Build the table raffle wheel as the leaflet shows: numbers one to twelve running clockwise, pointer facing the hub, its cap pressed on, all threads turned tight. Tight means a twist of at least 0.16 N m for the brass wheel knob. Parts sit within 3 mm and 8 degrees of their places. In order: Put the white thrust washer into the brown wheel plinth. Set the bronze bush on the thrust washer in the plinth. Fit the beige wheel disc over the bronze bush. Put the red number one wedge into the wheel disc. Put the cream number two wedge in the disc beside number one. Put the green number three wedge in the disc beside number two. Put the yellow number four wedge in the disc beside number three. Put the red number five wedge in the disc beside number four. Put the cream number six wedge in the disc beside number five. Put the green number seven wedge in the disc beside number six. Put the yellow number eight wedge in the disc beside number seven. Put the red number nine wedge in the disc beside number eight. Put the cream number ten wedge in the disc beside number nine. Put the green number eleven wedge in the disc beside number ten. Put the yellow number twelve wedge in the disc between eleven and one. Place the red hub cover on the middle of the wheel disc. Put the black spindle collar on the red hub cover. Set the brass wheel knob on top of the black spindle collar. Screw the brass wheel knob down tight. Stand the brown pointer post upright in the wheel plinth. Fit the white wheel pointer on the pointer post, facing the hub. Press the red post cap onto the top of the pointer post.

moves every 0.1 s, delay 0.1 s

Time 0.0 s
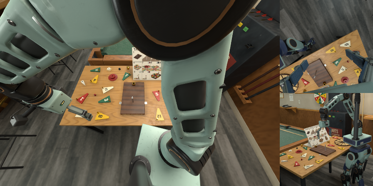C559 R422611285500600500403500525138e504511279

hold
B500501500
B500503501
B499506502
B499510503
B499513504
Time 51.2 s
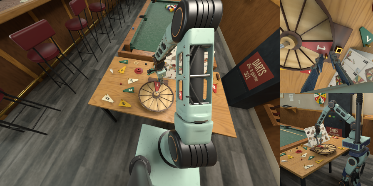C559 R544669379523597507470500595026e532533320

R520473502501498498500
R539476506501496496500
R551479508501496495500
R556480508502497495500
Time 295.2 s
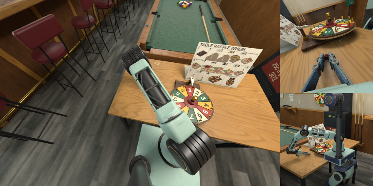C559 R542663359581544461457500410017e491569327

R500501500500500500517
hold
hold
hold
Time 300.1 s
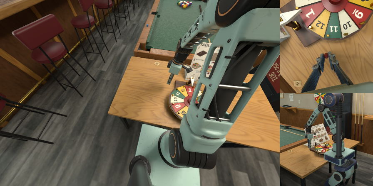C559 R556641360500600500455500411017e542513297

R552471509
R552475509
R551479508
R545486507
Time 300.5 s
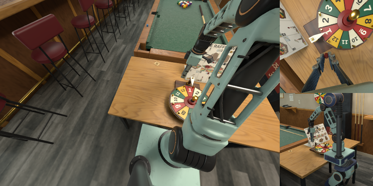C559 R579628364499600500454500411017e549513295

R536493506500500499500
R523500504
R511505501
R504505501
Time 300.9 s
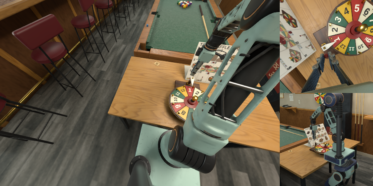C559 R592626366500600500455499411017e556516297

R501502500
hold
hold
hold
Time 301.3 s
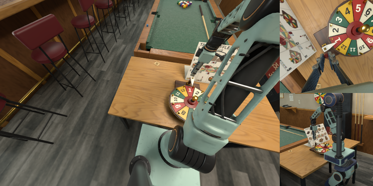C559 R593627366500600500455500411017e556516298

R505504498
R510509496
R510510496
R508508496
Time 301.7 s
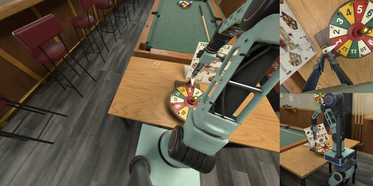C559 R596629365500600500454500411017e557517298

R504506498
R502505499
R500505500
R500505500
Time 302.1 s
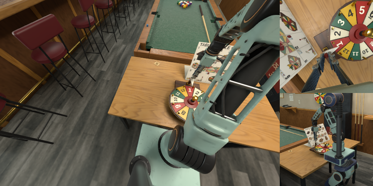C559 R597632364500600500455500411017e559518299

R500505500
R500504500
hold
hold
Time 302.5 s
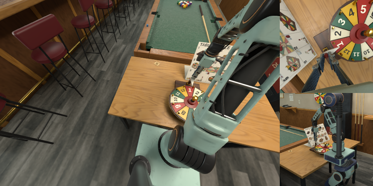C559 R597634364500600500455500411017e559518300

hold
R500502501
R501504503
R501504503
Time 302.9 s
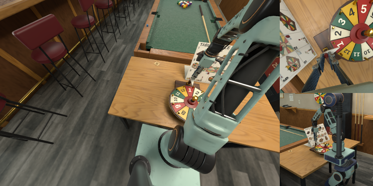C559 R598634365500600500455500411017e559518300

R500506500
R500507499
R500507500
hold
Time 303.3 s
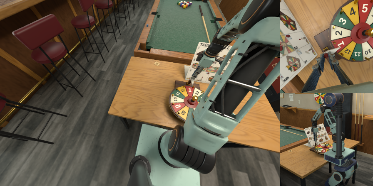C559 R598634365500600500455500411017e560519301

hold
hold
R500504499
R500500499
R500497500
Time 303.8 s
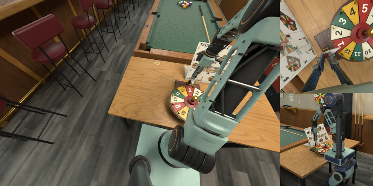C559 R598634365500600500455500411017e560519301

R500495500
R500495500
hold
hold
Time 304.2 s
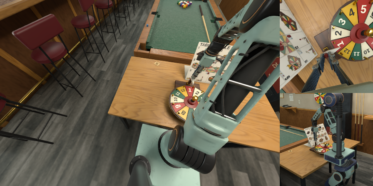C559 R598633365500600500454500411017e559518300

hold
R500501501
R501503501
R500504501
R500503500
hold
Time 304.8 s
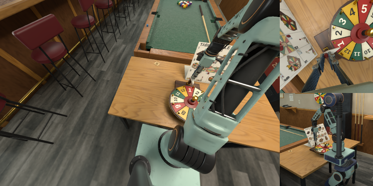C559 R598634365500600500454500411017e560519301

hold
hold
R500500501500500500515
hold
R500500500
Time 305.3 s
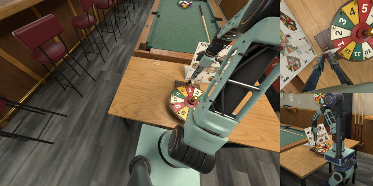C559 R598634365500600500454500411018e560519301

hold
hold
hold
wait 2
R500490500500500500528
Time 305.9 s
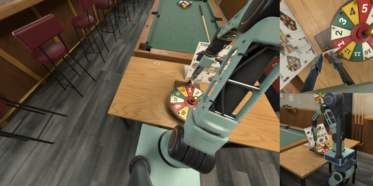C559 R598634365500600500455500411032e560519301

R500479500
R500469500
R500465500
R500466500
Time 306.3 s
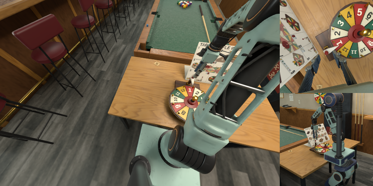C559 R598624365500600500454500411059e558517298

R500471500
R500480500
R500487500
R500494500
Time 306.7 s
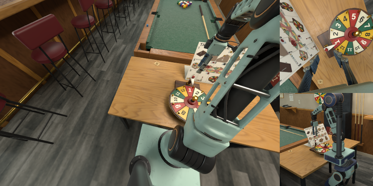C559 R598613365500600500454500411060e556514294

hold
hold
hold
hold
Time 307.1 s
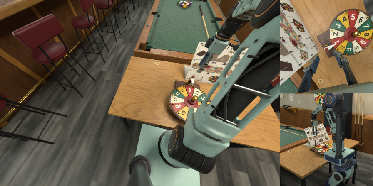C559 R598612365500600500455500411060e556513293

hold
hold
hold
hold
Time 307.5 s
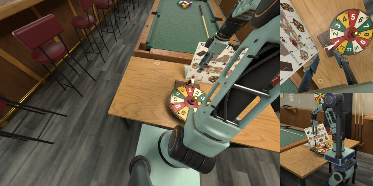C559 R598612365500600500455500411060e556513294

done
